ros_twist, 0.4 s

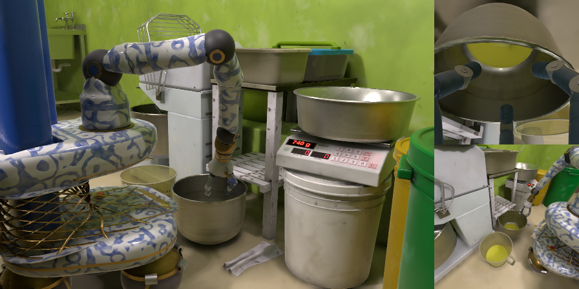R 440 -67 247, 11 34 -93, -69 71 18, 65, tips 0 -41 146, 35 20 147, -35 20 147. Camera -414 -1027 769, 64 72 -26, 75 -66 1

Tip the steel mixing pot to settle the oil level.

twist: {linear: {x: 0.031, y: -0.102, z: -0.007}, angular: {x: -0.02, y: 0.00, z: 0.11}}
gripper: {position: 0.065}
thumb: {thumb_x: 0.000, thumb_y: 0.000, thumb_z: 0.000}
index: {index_x: 0.000, index_y: 0.000, index_z: 0.000}
middle: {middle_x: 0.000, middle_y: 0.000, middle_z: 0.000}
